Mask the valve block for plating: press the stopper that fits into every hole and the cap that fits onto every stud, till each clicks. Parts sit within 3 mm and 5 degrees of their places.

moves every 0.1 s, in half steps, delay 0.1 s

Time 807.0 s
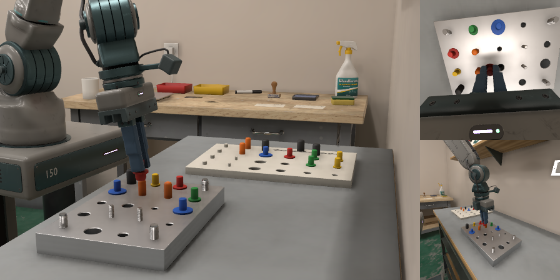C513 R471559460517598496470501405010e433441520

hold
R500500500
hold
R500504500
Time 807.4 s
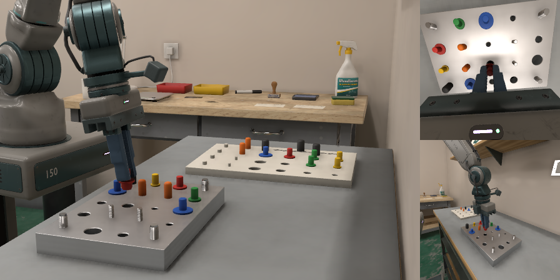C513 R467561457517598495470501405010e433441517

R500522500
R503540500
R502544499
R500536500
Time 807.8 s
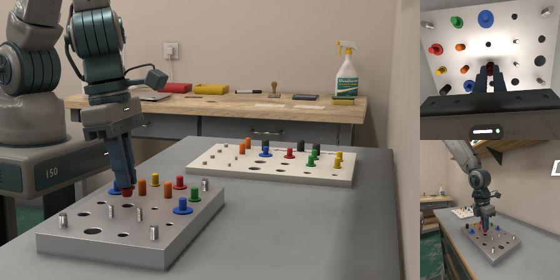C513 R467564457517599495470501405010e435443515

R500526500
R501522502
R502520499
R503526500
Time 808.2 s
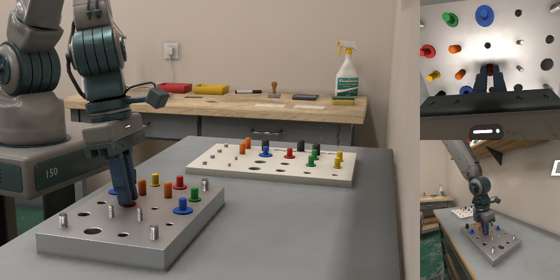C513 R468571457517598495470500405010e436445511

R503528500
R503524500
R501512502
R500500500
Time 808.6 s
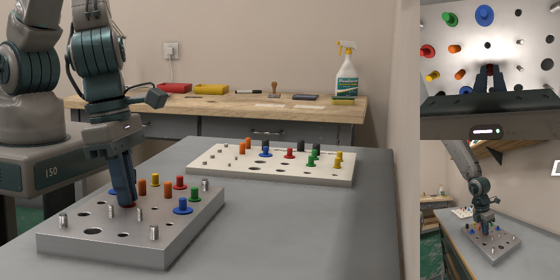C513 R468571457517598495470500405010e436445511

R500496500
hold
hold
R500496500498500501521
hold
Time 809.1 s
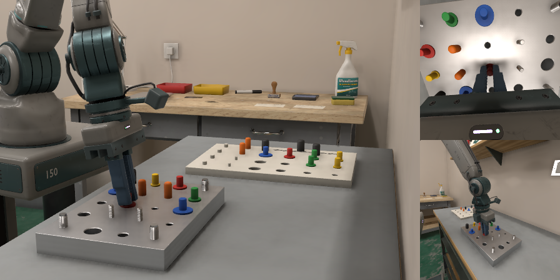C513 R468571457517598495470501405010e436445511

hold
hold
R500496500
R501476502
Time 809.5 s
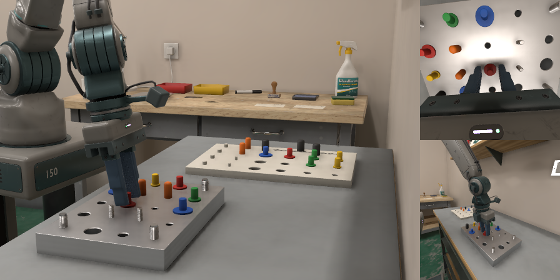C513 R468570457517598494470500405031e436445512

R505456509
R523458541
R543476576
R558492594
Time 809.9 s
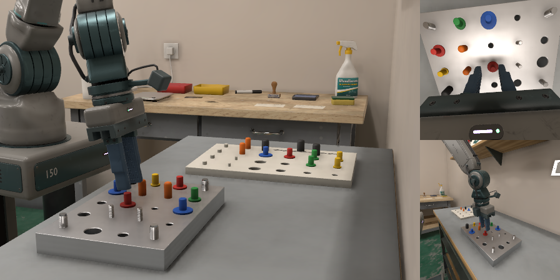C513 R468564458517598494470500405031e434442518

R559498599
R558498597502500499500
R558500597e512494552
R558500597
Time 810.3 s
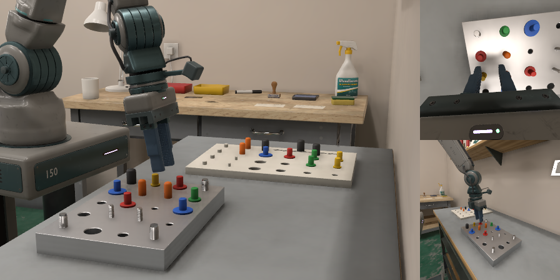C513 R480563477516599494470499405031e435439528

R559500599
R559500599
R556500598
R558500597
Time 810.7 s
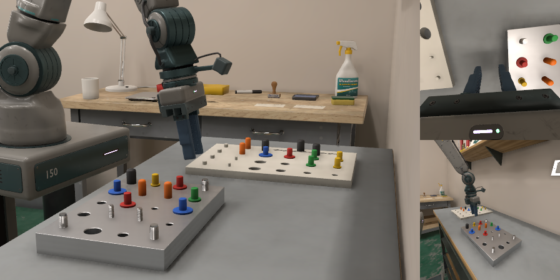C513 R493562499517598495470500405031e438439539

R558500597
R558500597
R558500600
R558500600
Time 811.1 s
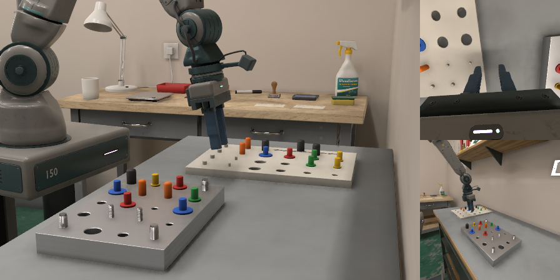C513 R505563519516598494470499405031e442440548

R558500597
R558498597
R558500597e524520555
R556500598e525524557
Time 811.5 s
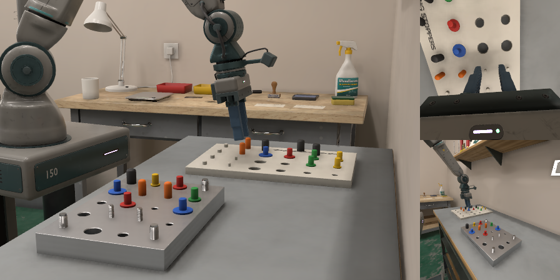C513 R517562539516598494470499405031e447443558

R557502596e524526552
R548506582e524526542
R537512562e522524534
R520510535e514514520
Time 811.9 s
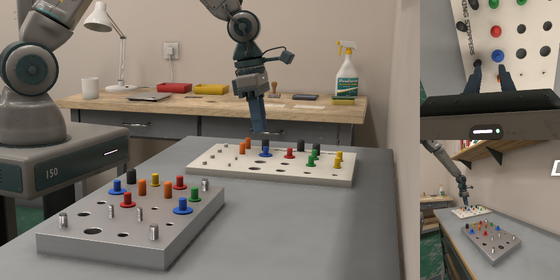C513 R528563558516598494470499405031e452448569

Re505506506
R500498500502500499500
hold
R500502500
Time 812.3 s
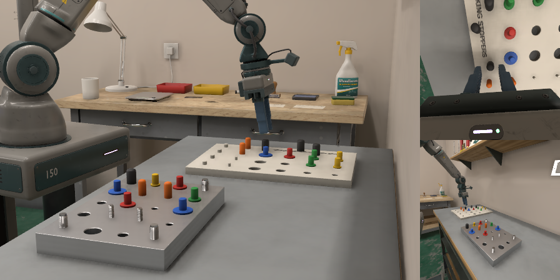C513 R531564563516598494470499405031e454450572

R500518500
R500534500
R500540500
R498538501
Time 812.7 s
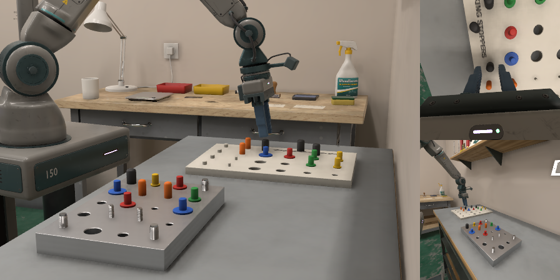C513 R531568563517598495470500405031e455451572

R499522498
R499510498
hold
hold
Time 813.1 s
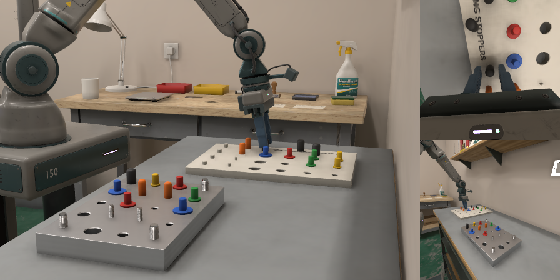C513 R531573563517598495470500405031e458454572

R500498500500500500469
hold
hold
R500500500
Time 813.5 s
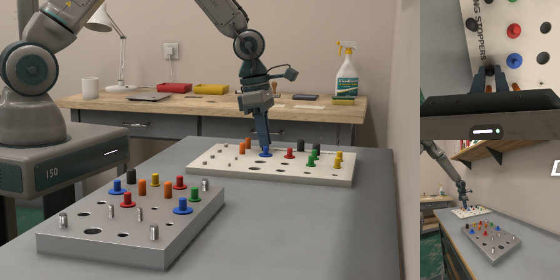C513 R531573563517598495470500405016e458454572

R500496500
R500474500
R497448493
R484438461
R471446426
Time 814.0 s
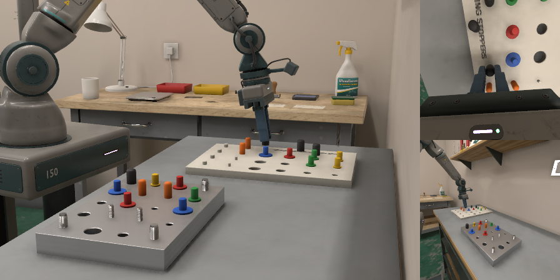C513 R531569563517598495470500405016e455451571

R462468399
R459488389
R458498387e487484449
R459500386e488486450
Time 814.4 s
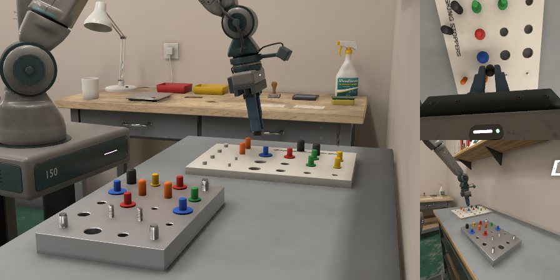C513 R523560544517598495470500405016e449445561

R457500386e490490449
R457500386
R457500386
R458500387
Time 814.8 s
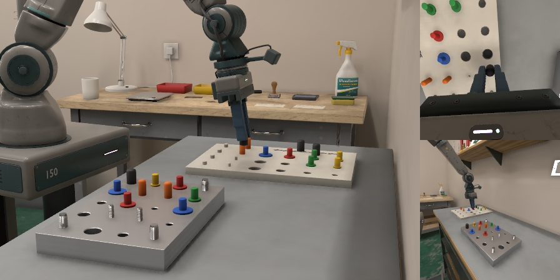C513 R515560521517598495470500405016e446442550

R457500386
R457500386
R457500386
R458500390
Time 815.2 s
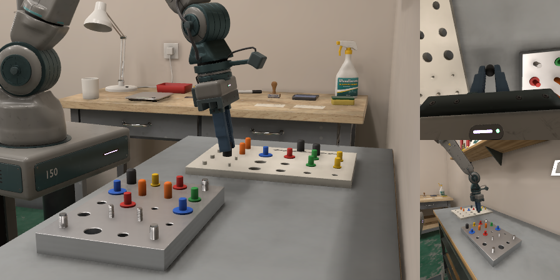C513 R506560498517598495470501405016e445442539

R463502404
R470506424
R483506457498500501500
hold
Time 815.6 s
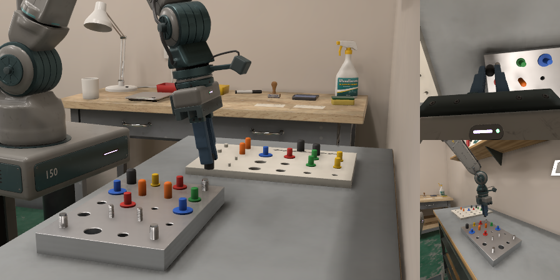C513 R498561478517598495470501405016e444443528

R500500500
hold
hold
R499508498
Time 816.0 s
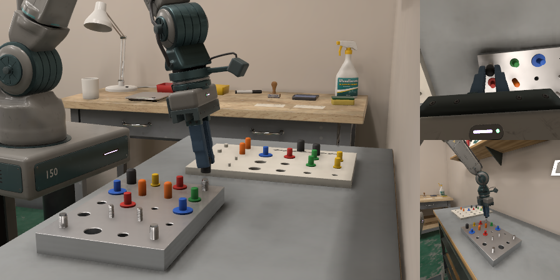C513 R498561476516599495470500405016e445444527

R499518498
R499530498
R500534500e521514491
R500532500e519512492
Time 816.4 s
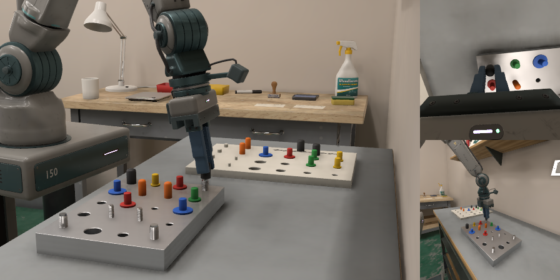C513 R497565476516599495470500405016e446445526

R500528500e515512490
R500522500
R502518499
R502518499
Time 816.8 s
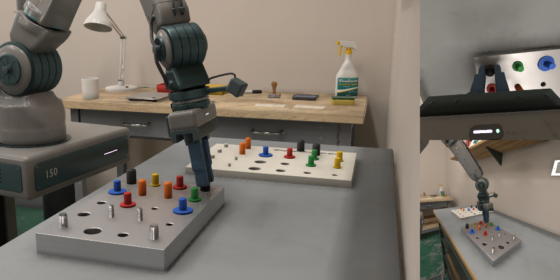C513 R497569476517598495470500405016e449447524

hold
R500508500
R500500500
R500498500
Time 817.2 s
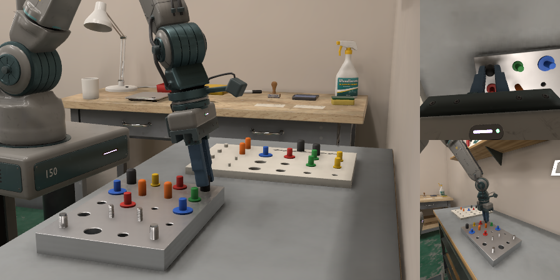C513 R497569476517598495470500405016e449447524

hold
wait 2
R500498500500500500515
hold
hold
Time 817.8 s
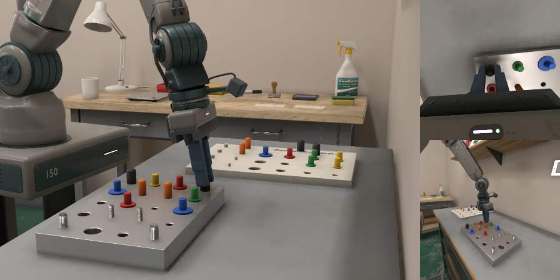C513 R497569476517598495470500405016e448447524

hold
R500496500
R501476502
R509456508
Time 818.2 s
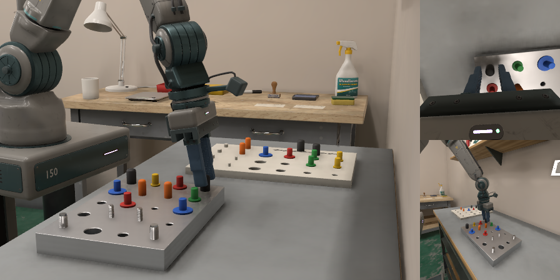C513 R497568476517598495470500405031e448447525

R533464535
R562484561
R579500578
R581500578
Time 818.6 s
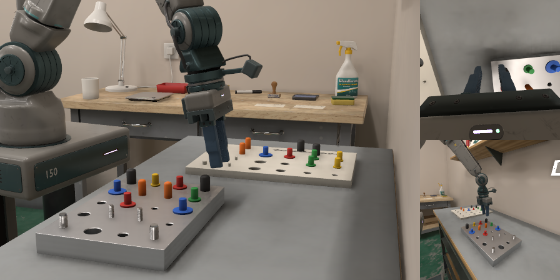C513 R506562485517598495470500405031e448445530

R579500578
R580500580
R580500580e537522549
R580500580
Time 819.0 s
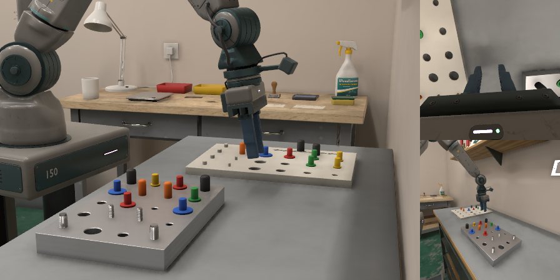C513 R520562499516599495470500405031e455448539

R580500580
R581500578
R578500578
R577502576
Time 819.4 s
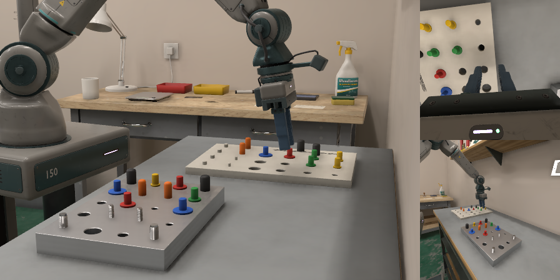C513 R537562515516599495470500405031e463453549

R566508565
R552514551
R528510529
R510504510
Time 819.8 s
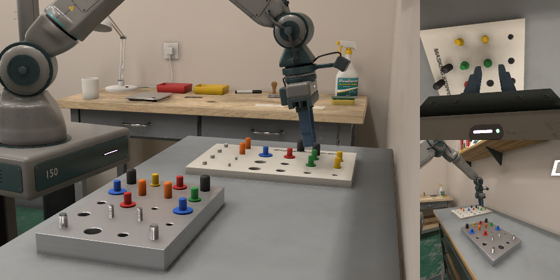C513 R550564528516599494470500405031e470460555

hold
R499500498
R500504500
R499522498
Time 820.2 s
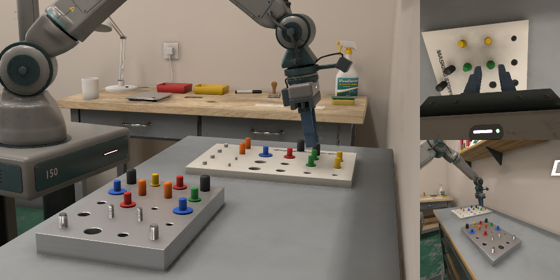C513 R552565529517598495470500405031e470461556

R499542498
R499550498
R500540500
R499524498
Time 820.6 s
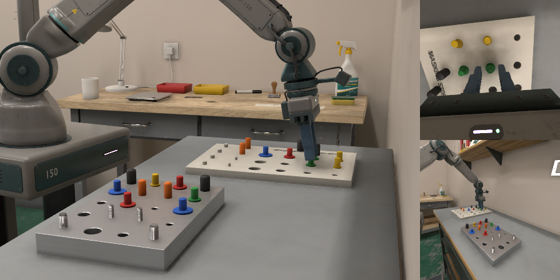C513 R552572529516599495470500405031e473464555

hold
hold
hold
R500498500500500500469
hold
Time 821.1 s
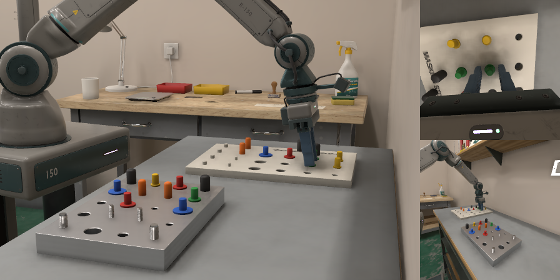C513 R551574529517598495470500405031e474465555

hold
R500500500
R500486500
R500460500
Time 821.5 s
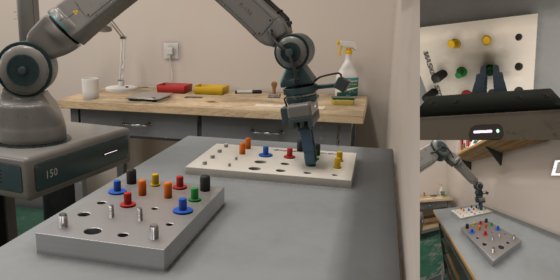C513 R551574529516598495470500405010e474465555

R488436492
R468424477e456454497
R443438458e449448487
R423466444e450450476
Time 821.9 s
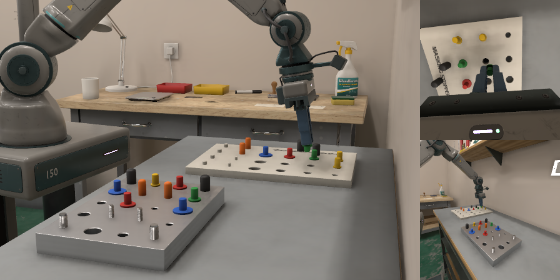C513 R548561526517598495470500405010e468459555

R412490435e451456468
R408498431e454462465
R408500431
R409500432
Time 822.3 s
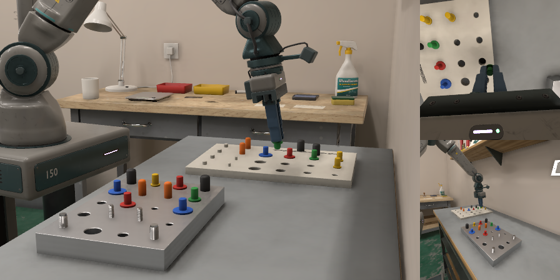C513 R530559513517598495470500405010e458450549

R407500433
R407500433
R409500432
R409500432
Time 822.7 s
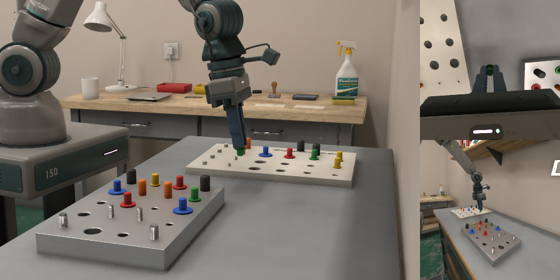C513 R513559501517598495470500405010e448443541

R409500432
R407500433
R409500432
R409500432
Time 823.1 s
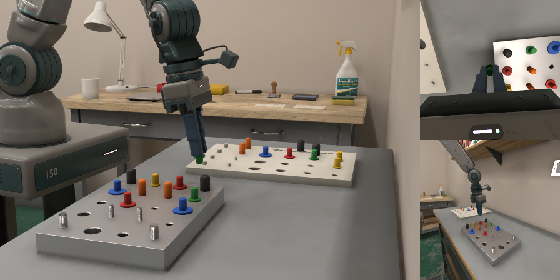C513 R492559486517598495470501405010e439440534

R407500433
R407500433e474496475
R408500433
R409500432498500501500
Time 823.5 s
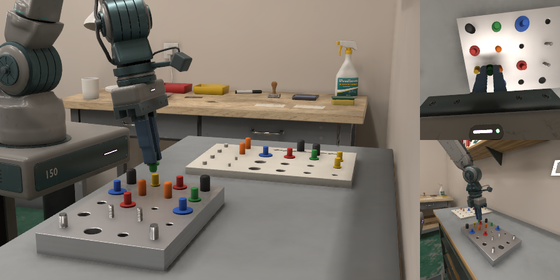C513 R473559472517598495470501405010e432438528

R417506439
R431514450
R455516467
R480510485
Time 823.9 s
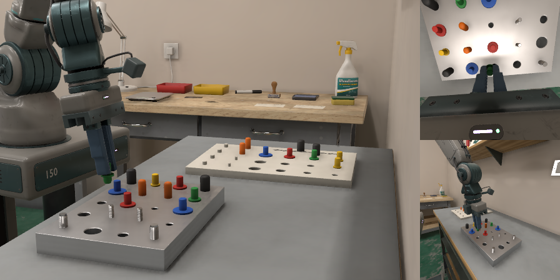C513 R458561461517598495470500405010e428438521

hold
hold
R500500500
R500510500
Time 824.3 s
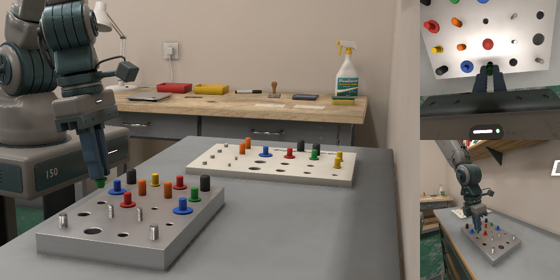C513 R456561460517598495470500405010e428439520

R501530502
R501544502
R501540502
R502530499
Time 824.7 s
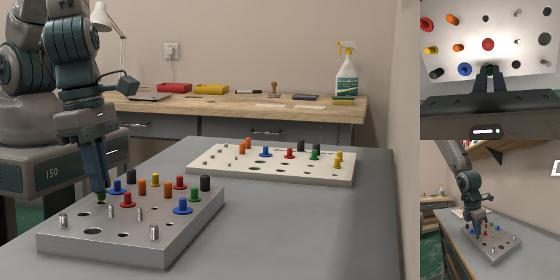C513 R456567460517598495470500405010e430441516

R500524500
R502522499
R503524500
R503526500
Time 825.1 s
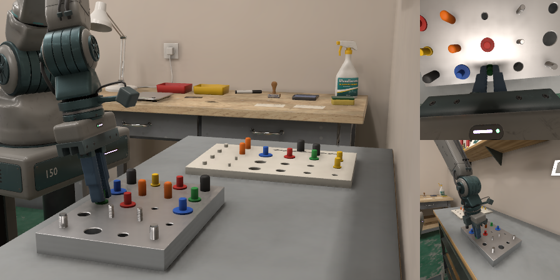C513 R456571460517598495470500405010e431442513

hold
R503518500
R500504500
R500498500
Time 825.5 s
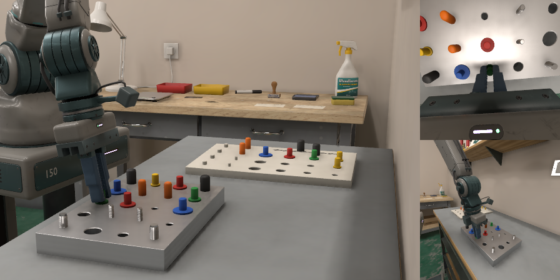C513 R456571460517598495470500405010e431442513

hold
R500496500
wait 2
R500496500500500500521
hold
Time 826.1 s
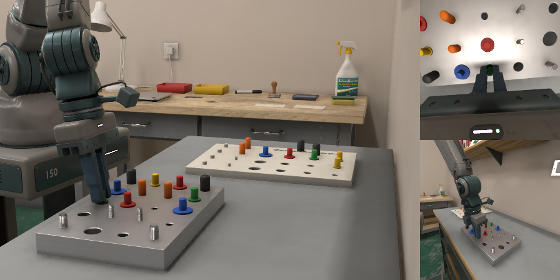C513 R457571460517598495470500405010e431442513

hold
hold
R501488502
R501464502
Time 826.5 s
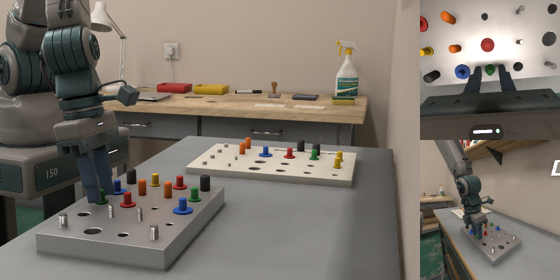C513 R457570460517598495470500405031e431442514

R513454523
R535466556
R555486587
R562496596
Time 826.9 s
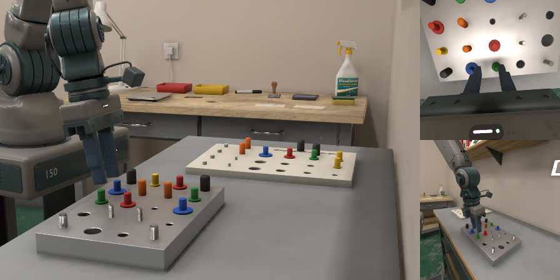C513 R460563465517598495470500405031e429439521

R562498596
R561500595
R561500597
R561500597
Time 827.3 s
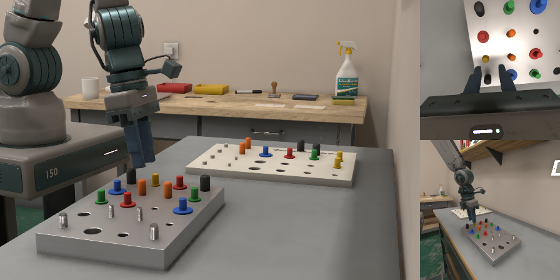C513 R472562485517598494470500405031e429436532

R562500596e516500546
R561500595
R562500596
R560498596
